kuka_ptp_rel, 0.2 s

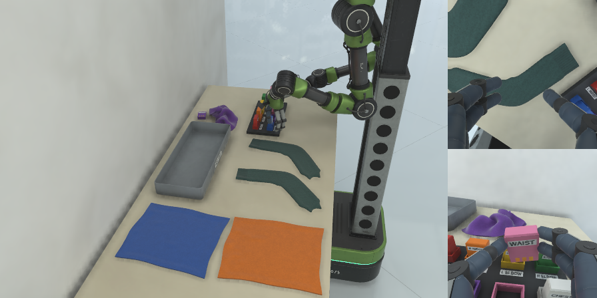R joints -17 -41 116 85 -23 -5, 395 -120 134, 98 1 -17, 4 -98 22, 36, tips 0 -27 145, 12 27 146, -12 27 147. L joints 19 -19 137 -142 99 -57, 345 243 157, 0 0 -100, 64 -77 0, 53, tips 0 36 145, 12 -35 146, -12 -34 146. Torso joints 679. Base. Camera 151 1810 1080, 22 -80 -55, -97 -23 -4

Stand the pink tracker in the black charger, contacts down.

R: PTP_REL {A1 -4.03, A2 -0.66, A3 -0.12, A4 7.00, A5 3.71, A6 1.17}
R: GRIP(21.5)
L: GRIP(54.0)
